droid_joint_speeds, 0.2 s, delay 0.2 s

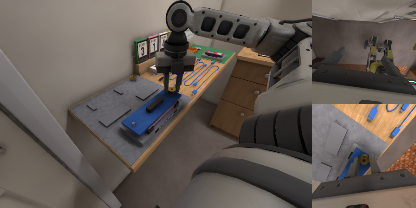R joints 128 80 -113 120 103 -99 76, 340 -343 58, 0 0 -100, -58 -82 0, 29. L joints 10 118 36 122 141 -108 48, 230 290 222, 0 0 -100, 0 -100 0, 110. Torso joints 304. Base. Head -42 41. Camera 103 -56 304, 56 -50 -65, -67 -75 0

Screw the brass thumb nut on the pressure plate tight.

[-0.09, 0.01, 0.11, 0.02, -0.03, -0.02, 2.26, 0.85, 0.00, 0.00, 0.00, 0.00, 0.00, 0.00, 0.00, 0.00, 0.000, 0.000, 0.000, 0.00, 0.00, 0.00]
